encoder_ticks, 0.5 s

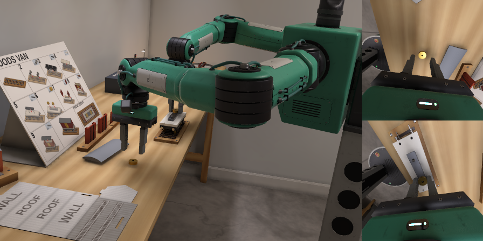R joints 96 -5 -97 89 -84 83 -2, 471 171 74, -1 0 -100, 100 8 -1, 24. L joints 81 91 -86 119 88 -85 128, 421 498 51, 0 -1 -100, 98 18 0, 41. Torso joints 594. Base. Camera -123 1309 463, 42 -85 -32, -88 -47 8
3137,1996,942,3058,1094,2988,2027,24,2972,3086,1064,3401,3045,1081,3505,41,594,0,0,2048

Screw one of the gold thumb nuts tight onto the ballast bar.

3145,1995,933,3059,1100,2980,2314,19,2971,3086,1064,3401,3045,1082,3505,41,594,0,0,2048
